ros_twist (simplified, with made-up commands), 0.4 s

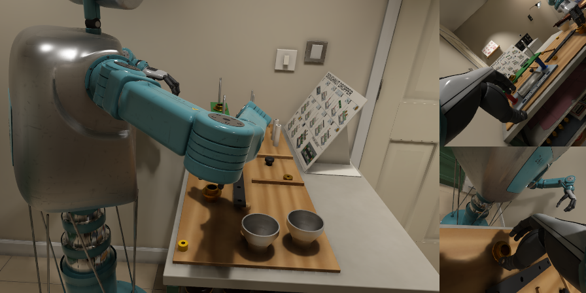R 292 -253 75, 0 0 -100, -25 97 -1, 54, tips 15 12 124, 22 81 126, 4 81 125. L 389 282 143, 30 -30 -90, -64 64 -43, 54, tips 15 -12 125, 21 -81 126, 4 -82 125. Base. Camera -124 -943 532, 49 77 -41, 86 -51 7

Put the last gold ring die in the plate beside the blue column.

right_twist: {linear: {x: 0.004, y: -0.005, z: -0.043}, angular: {x: 0.01, y: 0.02, z: 0.02}}
right_gripper: {position: 0.054}
right_thumb: {thumb_x: 0.000, thumb_y: 0.000, thumb_z: 0.000}
right_index: {index_x: 0.000, index_y: 0.000, index_z: 0.000}
right_middle: {middle_x: 0.000, middle_y: 0.000, middle_z: 0.000}
left_twist: {linear: {x: 0.000, y: 0.000, z: 0.000}, angular: {x: 0.00, y: 0.00, z: 0.00}}
left_gripper: {position: 0.054}
left_thumb: {thumb_x: 0.000, thumb_y: 0.000, thumb_z: 0.000}
left_index: {index_x: 0.000, index_y: 0.000, index_z: 0.000}
left_middle: {middle_x: 0.000, middle_y: 0.000, middle_z: 0.000}
cmd_vel: {linear: {x: 0.000, y: 0.000}, angular: {z: 0.000}}
